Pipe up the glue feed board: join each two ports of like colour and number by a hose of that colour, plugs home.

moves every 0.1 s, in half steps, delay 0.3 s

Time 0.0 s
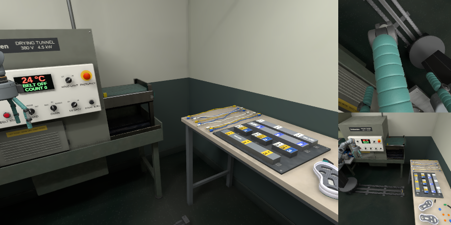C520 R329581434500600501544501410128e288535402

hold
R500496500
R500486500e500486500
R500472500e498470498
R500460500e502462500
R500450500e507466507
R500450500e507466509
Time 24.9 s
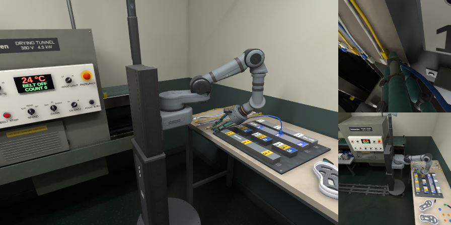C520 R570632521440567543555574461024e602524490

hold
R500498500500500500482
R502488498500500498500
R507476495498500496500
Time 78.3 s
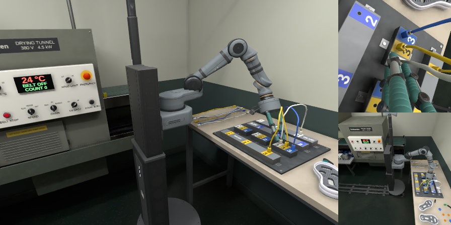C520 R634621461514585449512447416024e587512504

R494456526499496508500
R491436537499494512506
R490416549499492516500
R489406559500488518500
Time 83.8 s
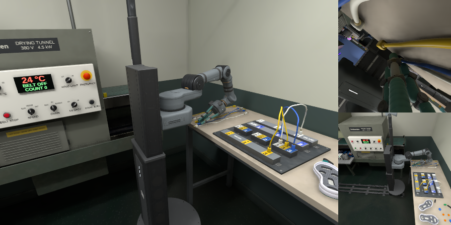C520 R549632550420542457541591512019e586551562

R507462493499504490500
R518444481495508484500
R538440459494516475500
R556446439493524469500
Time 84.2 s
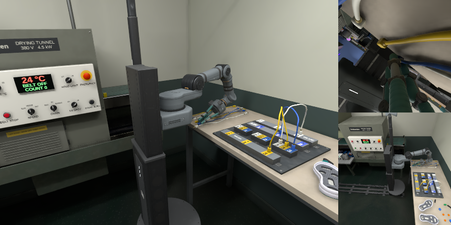C520 R549631550421543457542590512017e585548561

R569464422493530467500
R578478414493532467500
R582486413495532465500
R584490415499532462500e495440399
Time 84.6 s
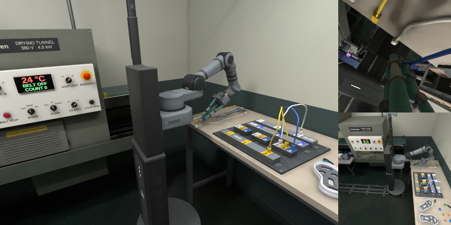C520 R557619542425556464559581504017e586527550

R588494413504530454500
R588496415505526448500
R592496418503522444500
R591492420503518440500
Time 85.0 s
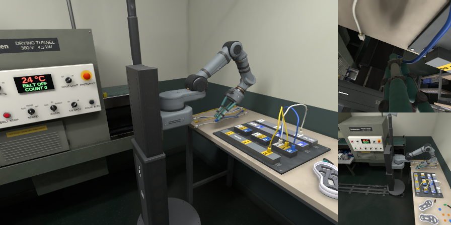C520 R575615524436574481577562485017e589513526

R592484418497518440500
R590474414491520441500
R586466413483520444500
R582462415478520448500
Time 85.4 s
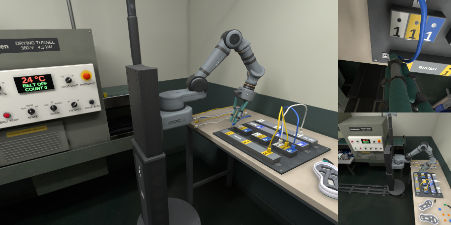C520 R594614506469595494592528472017e579499508

R571474426480518454500
R557490441485514461500
R542506459491510469500
R528516476494508479500
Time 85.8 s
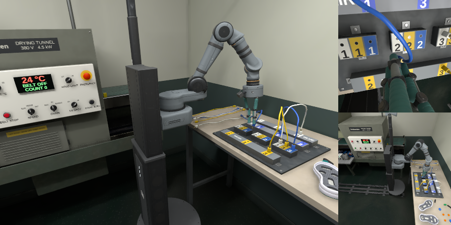C520 R613607486509599486589486457017e566492501

R519522488497506486500
R513524491499504490500
R507522495499502494500
R502518496500502496500
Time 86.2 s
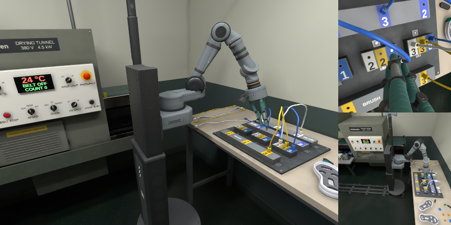C520 R623608476529593478579463451017e565493502

R502512500500502496500
R502508500
hold
hold
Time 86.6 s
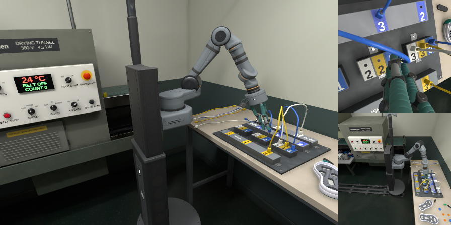C520 R624612475534591477576459449017e566497503

hold
R498512498502500502500
R496522498
R498522498
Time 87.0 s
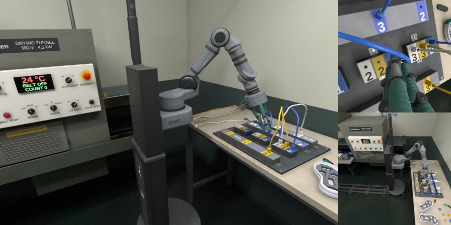C520 R625613475535591477575458449017e566498504

R498518500500500502500
R500518502
R502520500500500500500
R500512500
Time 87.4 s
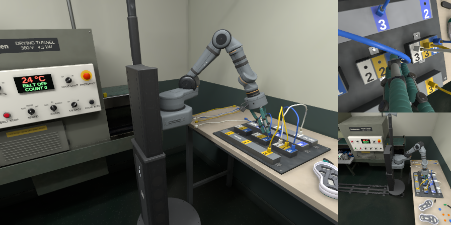C520 R624616474534591478575459448017e567501503

R500510500
hold
hold
R500522500502500502500
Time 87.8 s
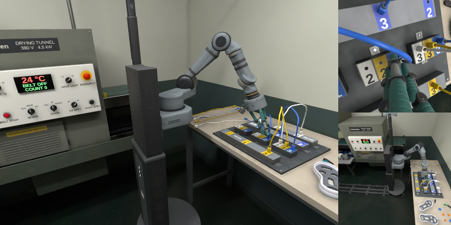C520 R624619475534591477575459449017e568504504

R500534500502500504500
R500538500
R500544498
R500544498
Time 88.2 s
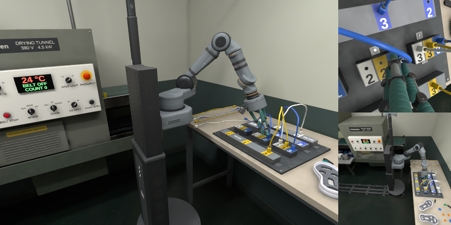C520 R624620475534591477575459449017e568504504

hold
hold
R500516500502500504500
R500500500500500502500
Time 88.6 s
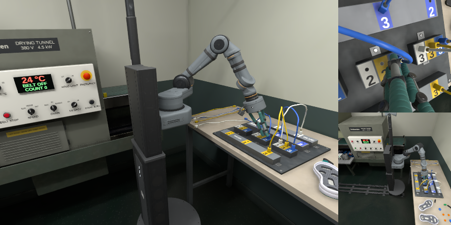C520 R624621475536590477575457449016e567507505

R500498500500500500500
R500496500
hold
hold
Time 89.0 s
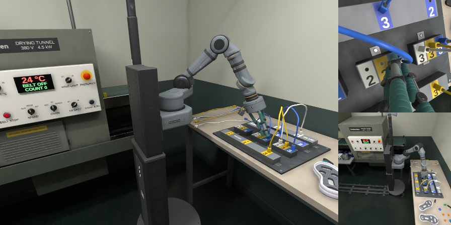C520 R624621475536591477575457449016e566506505

R500496500500500500510
R500496500500500500507
hold
hold
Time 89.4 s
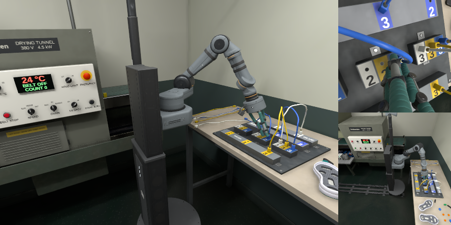C520 R624621475535591477575458449016e566506505

hold
R498498502
R496492504
R492480505502502500500
R487470509504504502506
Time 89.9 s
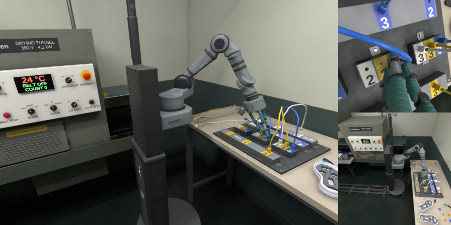C520 R624621475536591477575458449024e566506505

R485462515504508502500
R480458522504512502500
R473458538501524506500
R469464552497538510500
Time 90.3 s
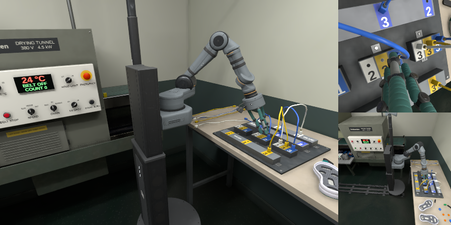C520 R622616476535591477574458448025e565501505

R474486566491552509500
R483506579487560511500
R492514588499558516500
R498512596516550521500
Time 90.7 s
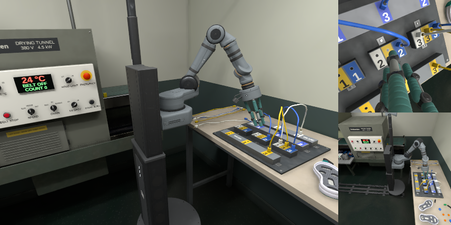C520 R617608483527592472566461435030e560494512

R502504593538536527500
R510496587556522527500
R525496582566516522500
R542502574569516514540
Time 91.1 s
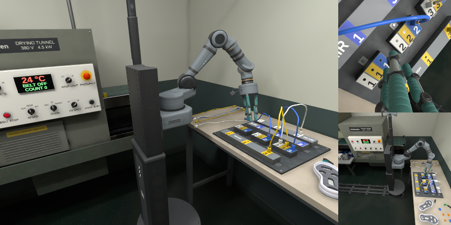C520 R614609502502594466538467413030e568500524

R561514566570522506540
R575522559570526498540
R575524561569526494540
R565520564565524492535
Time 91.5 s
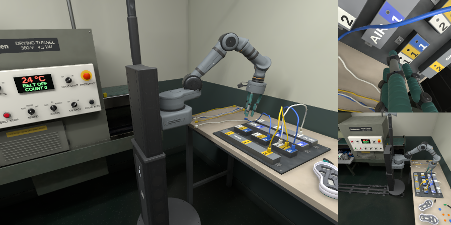C520 R618609520483598508527513404030e581505514

R541520562555520493500
R518522552543514494500
R503524530528510496500
R501522510516506501500
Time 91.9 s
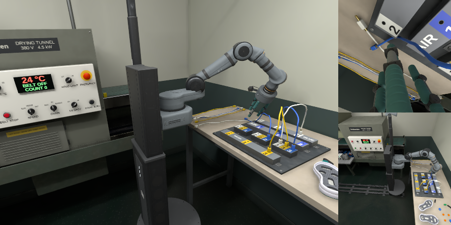C520 R632613535488582556511557419060e594518500

R500514500
hold
hold
hold
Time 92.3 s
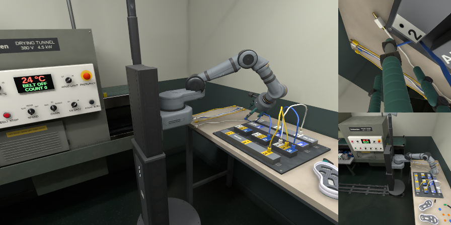C520 R634618543494567574506574433078e598526496

R501508510502500500460
R500514520504500500460
R498518528504500500460
R498518528504500500460
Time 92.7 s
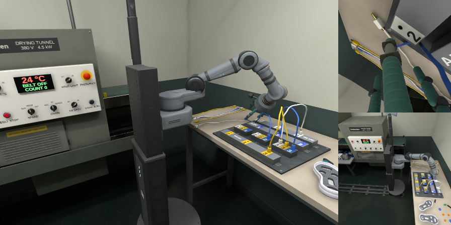C520 R634618543494567574505574433078e598527495

R498518528506500501462
R500518526
R500518526504502498500
R498516528504502498500
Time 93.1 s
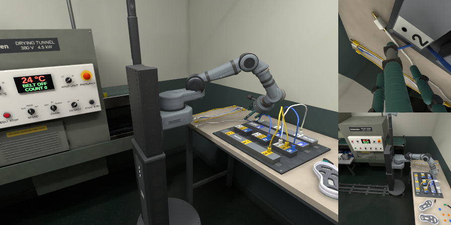C520 R634622548493564576505577436059e600530498

R498516528504500500500
R498518528504500500500
R500522520
R499526512
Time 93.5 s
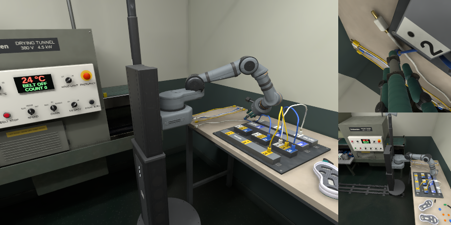C520 R633626554494562579505579439029e601534500

R499516506
hold
hold
R500492500498498500497
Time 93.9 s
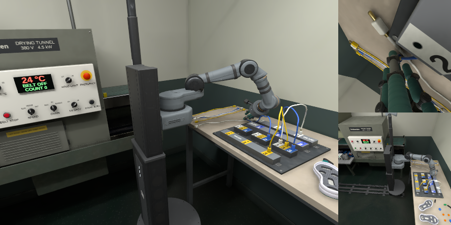C520 R633630558494560580505580440029e602539503

R500484502498496500500
R497484506498494500500
R495492510498494500500
R497512512
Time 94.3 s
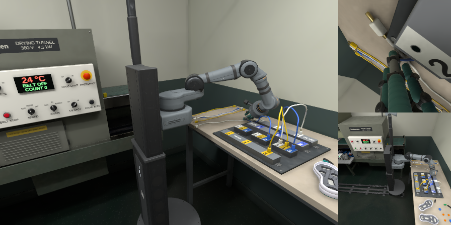C520 R633630558493561579505580440029e602538503

R499528512
R499522508
hold
hold
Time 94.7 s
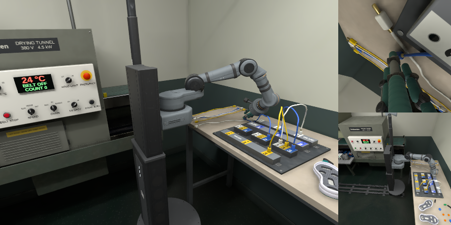C520 R632629560490562578507579439026e602538505

hold
hold
R500502500500500500494
R500504498500500500490
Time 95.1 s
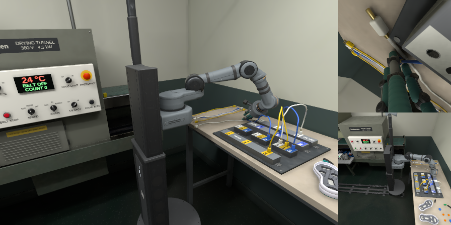C520 R632632561490562578507579439026e603540506

R502504498
R502502500
hold
R500498500500500500482
R500492500
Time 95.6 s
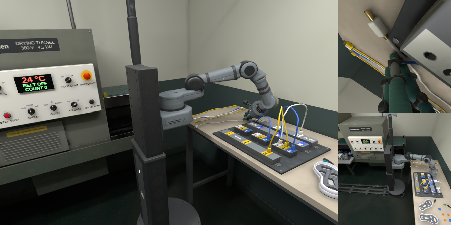C520 R632632561490562578507579439018e603540505

R500484500
R500474500
R500470500
R498480500
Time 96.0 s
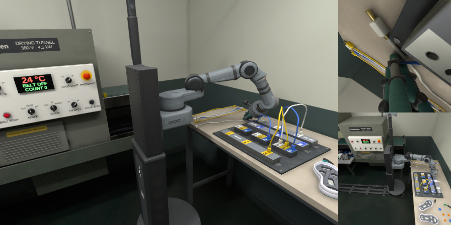C520 R632632561490562578507579439017e603540505

hold
hold
hold
hold
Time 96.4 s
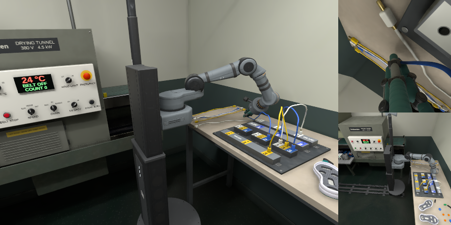C520 R632627561491562578507579439016e602536506

R500486496498500500500
R503470492496500500500
R504446482492498497500
R509428469486494495500
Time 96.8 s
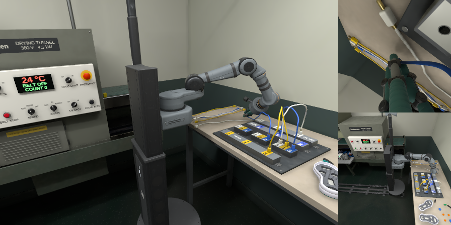C520 R632627561490562578507579439016e602536506

R525432444473488488500
R541448423464482481500e476456502
R556462407453488486500
R563466399447502491500
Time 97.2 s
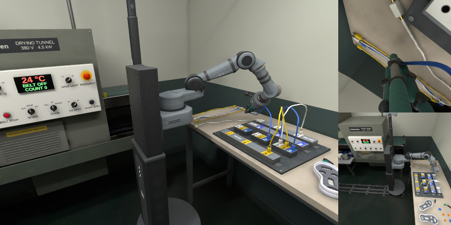C520 R633616557491567574510575434016e598526505

R565462395444514493500
R562456391444518493500
R554454388443518489500
R544452383439516485500
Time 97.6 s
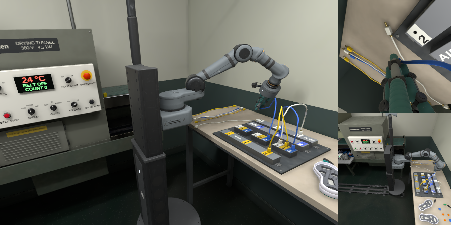C520 R644606539494587548522548415016e594518506

R531452380437508482500
R519452379435502482500
R513466375437498484500
R509486374443496491500
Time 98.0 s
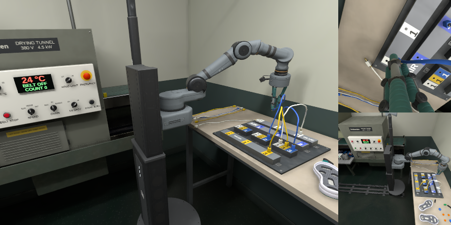C520 R656597515506599510512509401016e593514508

R511516376454496500500
R512544383465498507500
R513566393475500510500
R512578411479500508500
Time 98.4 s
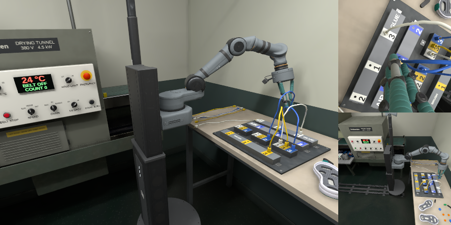C520 R659589489517593467511465407016e588511511

R508578436482500504500
R506568458486498503500
R504550478490498501500
R501534488
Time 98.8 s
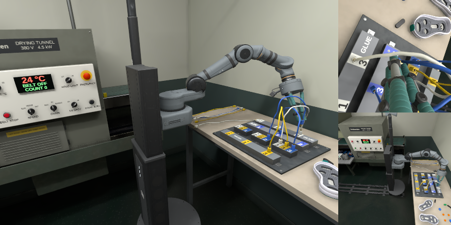C520 R662602466512585449513448416016e596521506

R498516498498500500500
R498504500
hold
hold
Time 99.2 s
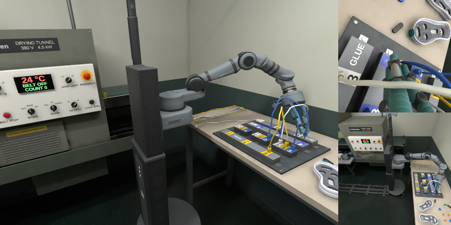C520 R663613460511581442514441420016e600529505

hold
R500512500502500498500
R500524500504500496500
R500526500504500496500
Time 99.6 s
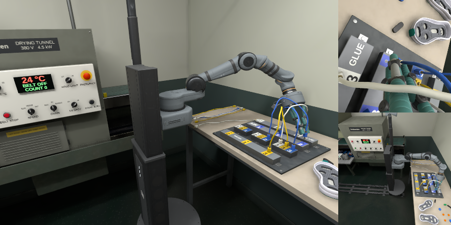C520 R662613460511581442514441421016e600529505

R500522500
R500520500e502516502
R500520500e502518504
hold
